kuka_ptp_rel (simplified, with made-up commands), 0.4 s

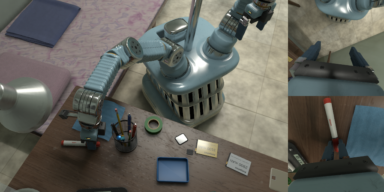R joints 74 29 55 41 -47 96 -101, 360 -720 19, 8 -16 -98, -83 53 -16, 20. L joints -66 19 -14 66 -8 111 50, 312 -26 176, 0 0 -100, 0 100 0, 94. Torso joints 233. Camera 754 -735 878, -47 26 -84, 50 87 0

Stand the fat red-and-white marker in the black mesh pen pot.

R: PTP_REL {A1 -2.40, A2 0.67, A3 -0.77, A4 -3.62, A5 -1.09, A6 2.21, A7 -1.07}
R: GRIP(18.0)
